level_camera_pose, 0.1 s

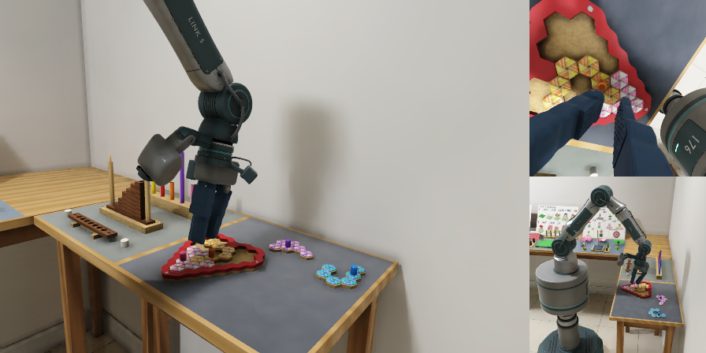R -110 245 588, -15 97 -18, -45 -23 -86, 18. Camera 307, 1 21 98, 100 -5 0
R472561397485597482455477414018

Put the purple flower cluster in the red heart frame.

R486562404481597485433477429018
